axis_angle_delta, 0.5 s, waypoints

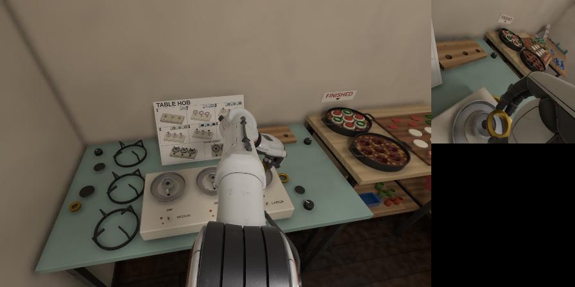R 512 -246 153, 0 -1 -100, 27 -96 1, 52, tips 21 27 176, 34 100 178, 9 101 177, -14 60 79, -31 59 72. Base. Camera 11 35 762, 73 -15 -67, -20 -98 0

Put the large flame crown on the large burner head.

position: 0.0 0.0 -0.1; rotation: 0.67 0.63 0.39 0.5; gripper: 3.8; thumb: 0.1 1.3 -0.2; index: -0.1 -0.6 -0.1; middle: 0.0 -0.6 -0.2; ring: 0.0 0.0 -0.1; little: 0.1 -0.1 0.1
base: 0.0 0.0 0.0
